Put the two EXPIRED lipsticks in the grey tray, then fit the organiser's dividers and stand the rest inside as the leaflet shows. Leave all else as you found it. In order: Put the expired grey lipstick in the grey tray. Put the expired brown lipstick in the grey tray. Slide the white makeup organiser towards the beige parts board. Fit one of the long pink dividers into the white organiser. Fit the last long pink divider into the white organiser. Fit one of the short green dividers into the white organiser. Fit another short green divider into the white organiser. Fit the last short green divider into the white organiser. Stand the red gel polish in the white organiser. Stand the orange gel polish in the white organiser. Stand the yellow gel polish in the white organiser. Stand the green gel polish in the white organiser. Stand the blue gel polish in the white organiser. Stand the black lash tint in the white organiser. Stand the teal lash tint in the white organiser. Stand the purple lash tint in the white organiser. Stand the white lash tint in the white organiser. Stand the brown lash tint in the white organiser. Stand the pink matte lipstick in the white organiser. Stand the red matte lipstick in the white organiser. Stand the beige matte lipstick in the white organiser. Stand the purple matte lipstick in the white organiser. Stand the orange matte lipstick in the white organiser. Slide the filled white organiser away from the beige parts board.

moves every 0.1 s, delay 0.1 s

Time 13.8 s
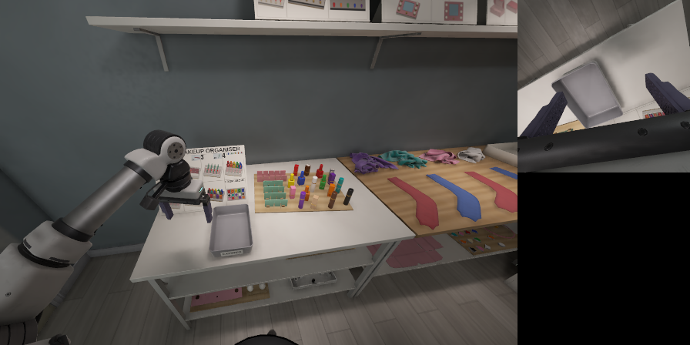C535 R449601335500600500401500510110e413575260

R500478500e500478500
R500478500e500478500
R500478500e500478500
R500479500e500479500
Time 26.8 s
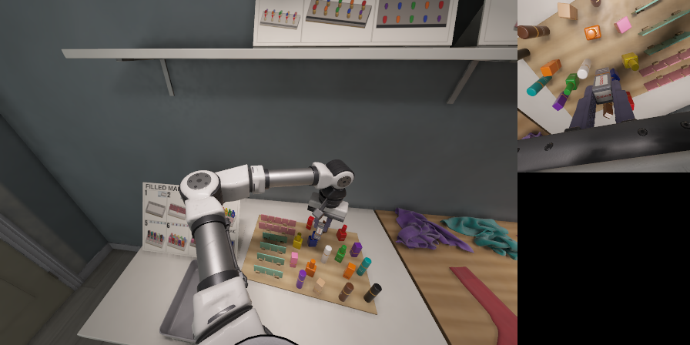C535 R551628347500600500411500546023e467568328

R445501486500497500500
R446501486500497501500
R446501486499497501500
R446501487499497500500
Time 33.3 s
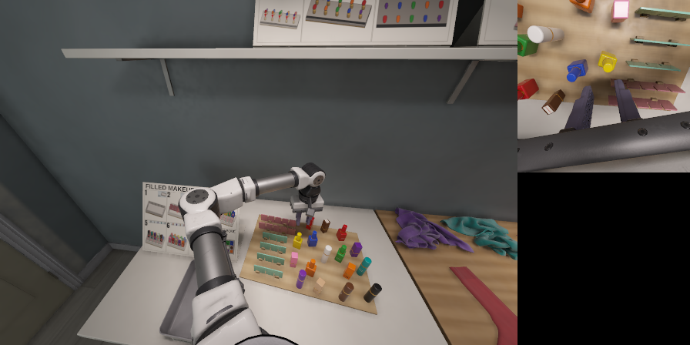C535 R547642365500600496400500491031e466581329

R549501524503494499500
R547504524502494499500
R543509522502494500500
R530514515502496500500
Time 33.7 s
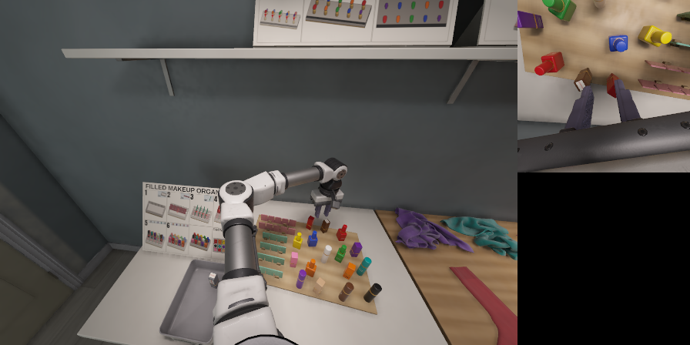C535 R568643375500600498402500482031e488581335

R516516508501497500500
R505512504
R500507502
hold
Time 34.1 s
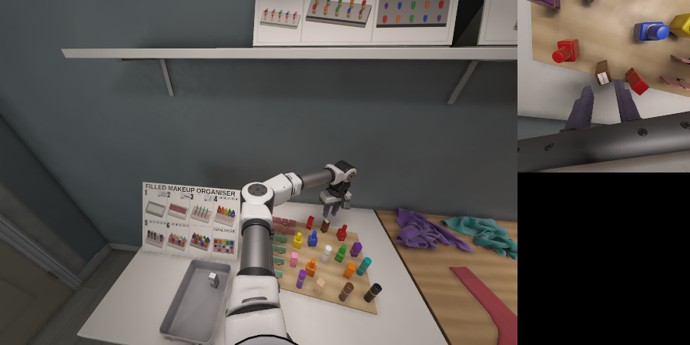C535 R577648380500600500403500477031e499584336

hold
hold
R500508501500497500500
R501516501500493500500
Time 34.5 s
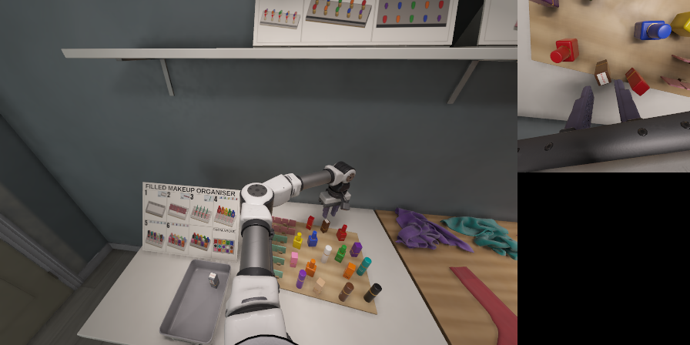C535 R577649380500600500403500477031e499584336

R501522500500492500500
R500523500501494500500
R500521500501497500500
R500517500500499500500
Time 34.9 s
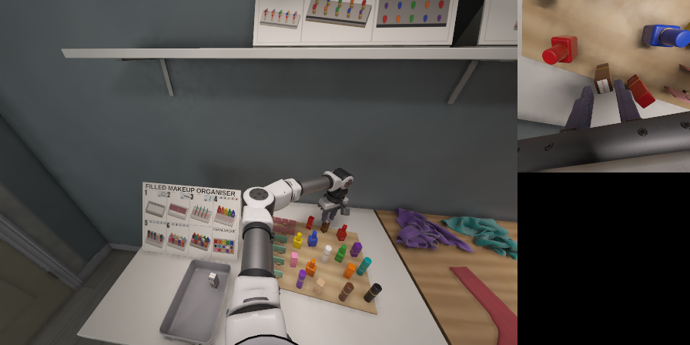C535 R577658380500600500405500468031e500588336

R500510501
R500505500
hold
R499501500
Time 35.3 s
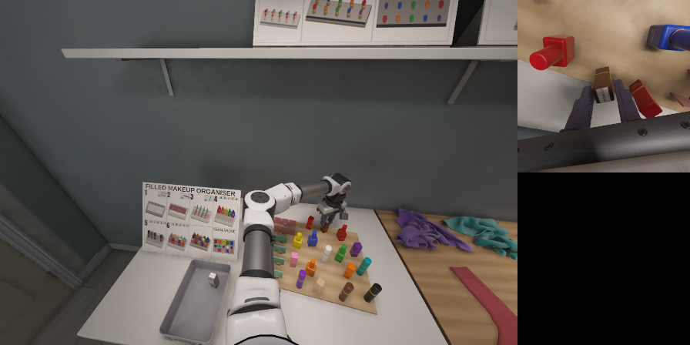C535 R577663380500600500406500467031e500591335

hold
R500500500
hold
hold
R500500500500500500470
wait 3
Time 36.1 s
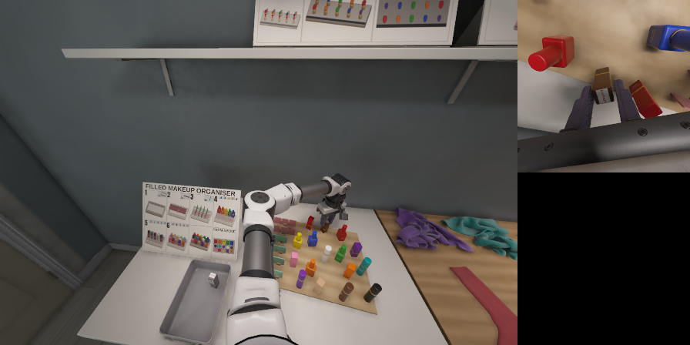C535 R577663380500600500406500467031e500591335

hold
hold
R500495500
R500487500
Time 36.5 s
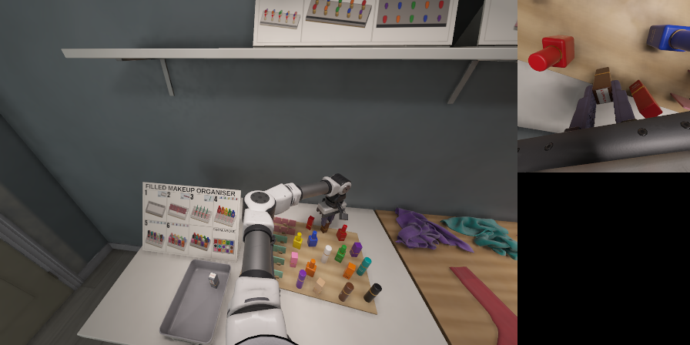C535 R577663380500600500406500467023e500591335

R500474500
R500461500
R500452500
R500448499
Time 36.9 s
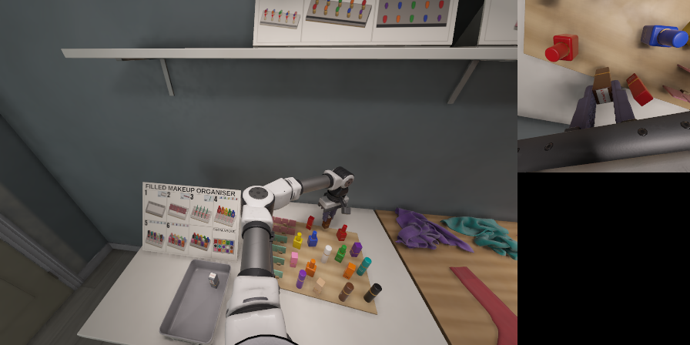C535 R577652380500600501406500467023e499585336

R493451495e490480499
R480460487500502500500e476484498
R468473481
R460486475499502500500
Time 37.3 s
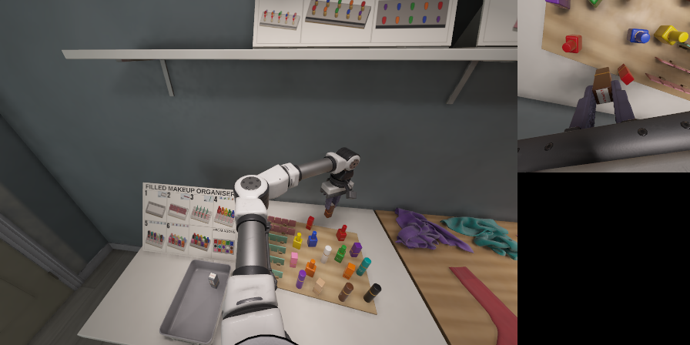C535 R573632377500600501405500468023e493576335

R456495472499503500500
R455500472500503501500
R455501472500502501500
R455501472499502500500
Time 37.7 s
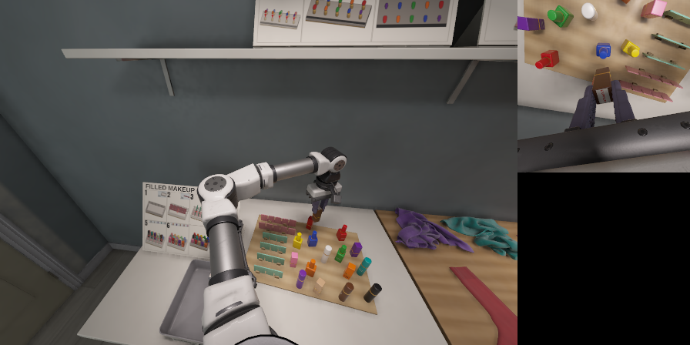C535 R555628366500600501404501472023e472574331

R455501472499503500500
R455501471499503500500
R455501471499502501500
R455501471499502501500
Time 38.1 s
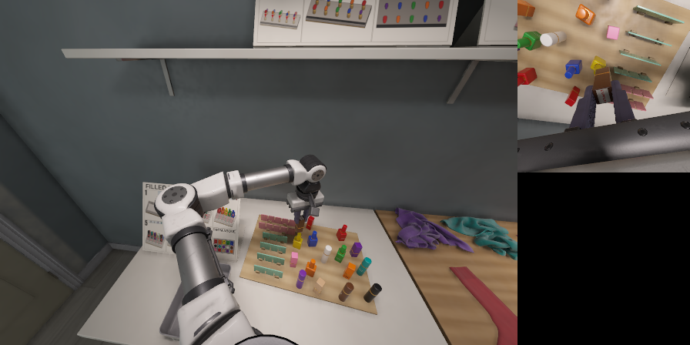C535 R536628354500600501403501475023e452574321

R454501472499503500500
R454501472500503500500
R455501471500502500500
R455501471499502500500
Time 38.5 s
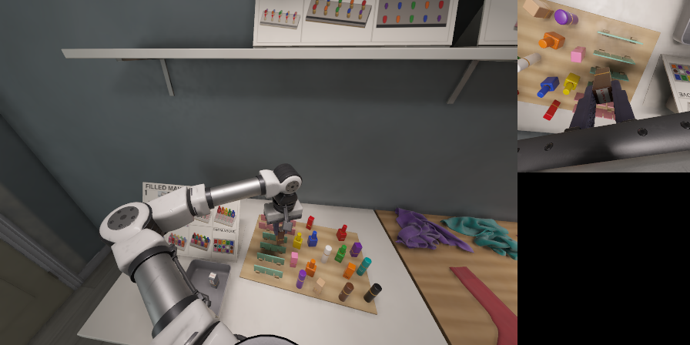C535 R516628341500600501402501479023e434575305

R455501471499503500500
R455501471
R455500471499502501500e474509443
R455500472499503501500
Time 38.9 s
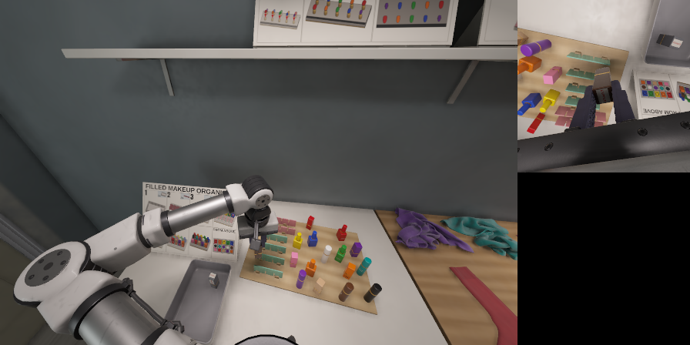C535 R497628329501600501402501482023e419577282

R455501472500503500500
R455501471500502500500
R455501471499502501500
R455504472499502501500
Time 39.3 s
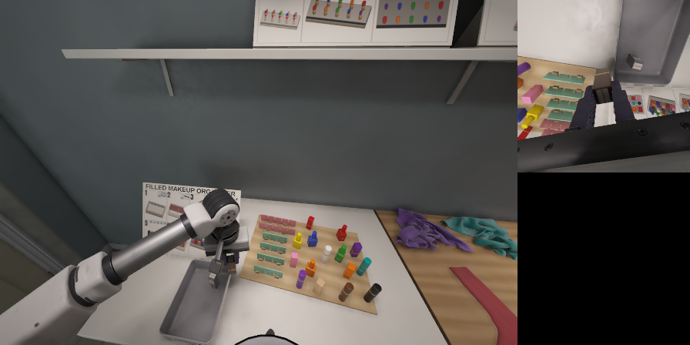C535 R477629316501600502401501486023e412581255

R461514476500502500500
R471527481500502500500
R482532489
R493528496
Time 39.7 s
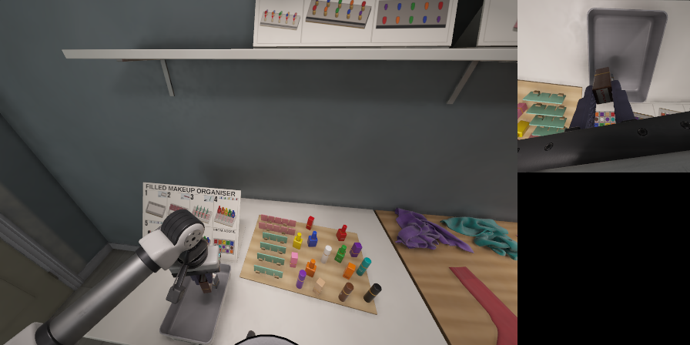C535 R461635306501600501401501489023e413587230

R498518500
R500509500
R500503500
R500501500
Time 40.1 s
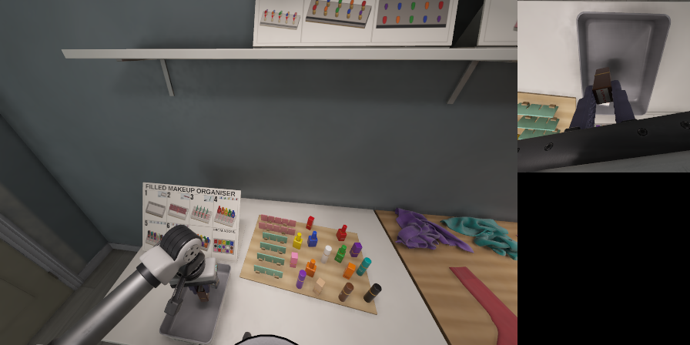C535 R459643305500600501401501490023e414591226

hold
hold
hold
R501511500
R501522500
